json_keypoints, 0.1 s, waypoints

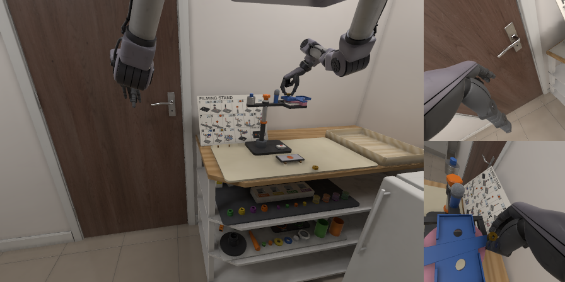R 580 -378 302, -1 -1 -100, 66 75 -1, 18, tips 15 29 124, 22 62 125, 5 62 126, -11 40 60, -27 37 55. L 592 424 272, 0 0 -100, -100 0 0, 96, tips 15 12 123, 26 -105 124, 5 -106 125, -16 -106 122, -40 -102 103. Base. Camera -417 247 471, 91 -18 -38, -19 -98 1
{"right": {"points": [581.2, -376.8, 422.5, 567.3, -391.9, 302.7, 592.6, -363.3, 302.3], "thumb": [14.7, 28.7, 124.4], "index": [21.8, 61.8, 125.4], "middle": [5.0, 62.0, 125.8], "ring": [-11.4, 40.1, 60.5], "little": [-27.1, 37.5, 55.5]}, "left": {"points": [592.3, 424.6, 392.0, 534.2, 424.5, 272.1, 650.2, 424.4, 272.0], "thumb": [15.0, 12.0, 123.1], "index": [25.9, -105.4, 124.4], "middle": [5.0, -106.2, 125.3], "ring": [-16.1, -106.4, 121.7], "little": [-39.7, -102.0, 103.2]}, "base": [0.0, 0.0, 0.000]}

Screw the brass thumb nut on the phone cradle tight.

{"right": {"points": [581.6, -377.8, 422.4, 570.0, -379.9, 302.4, 593.7, -376.1, 302.4], "thumb": [15.7, 40.7, 121.4], "index": [20.8, 54.8, 123.4], "middle": [5.0, 55.0, 122.9], "ring": [-11.4, 41.1, 56.9], "little": [-27.1, 38.5, 52.8]}, "left": {"points": [592.0, 424.6, 391.9, 534.1, 424.5, 271.9, 650.1, 424.5, 272.0]}}
